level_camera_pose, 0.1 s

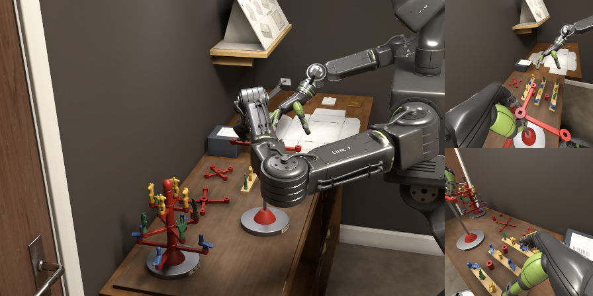R 197 763 1786, 1 79 -61, -100 0 -2, 96, tips 15 -12 123, 21 106 124, 4 106 125, -13 107 122, -28 104 102. L 97 658 1470, 38 90 21, 47 0 -88, 11, tips 15 -29 124, 15 -64 125, 7 -45 63, -11 -43 56, -22 -42 51. Base. Camera 926, -1 42 91, 100 3 0
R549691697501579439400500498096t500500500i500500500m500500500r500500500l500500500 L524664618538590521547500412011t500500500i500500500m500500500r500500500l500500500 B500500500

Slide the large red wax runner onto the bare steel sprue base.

R549691696 L524665618539590521547500412000t501485496i503514495
